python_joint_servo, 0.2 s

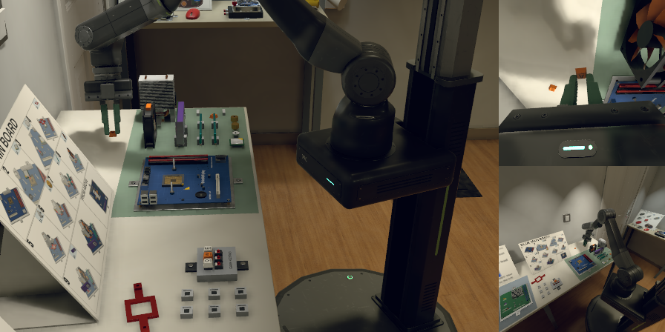R joints 29 58 60 19 69 -113, 593 -293 65, 7 30 -95, -97 24 0, 14. Torso joints 434. Base. Camera 829 1122 705, -35 -81 -47, -92 39 0
arm.servo_j([0.510, 1.005, 1.040, 0.327, 1.200, -1.974])
arm.gripper.move(0.014)
torso.move(0.434)
base.move(0.000, 0.000, 0.000)

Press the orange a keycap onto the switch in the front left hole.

arm.servo_j([0.408, 0.878, 1.223, 0.274, 1.064, -1.706])
arm.gripper.move(0.012)
